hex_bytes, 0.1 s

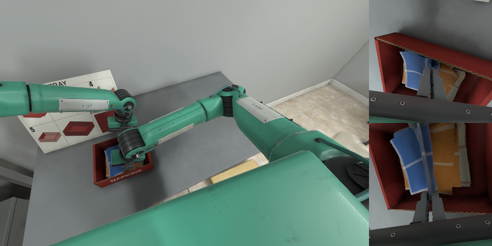R -244 586 227, -41 91 3, 87 38 33, 7. L -288 586 345, -27 92 -29, 87 36 34, 3. Base. Head -19 53. Camera 1518, 0 80 60, 100 0 0

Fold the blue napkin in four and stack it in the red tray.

7F6876828830808806F4D80587482A82E7FE7F7F85800800800800800
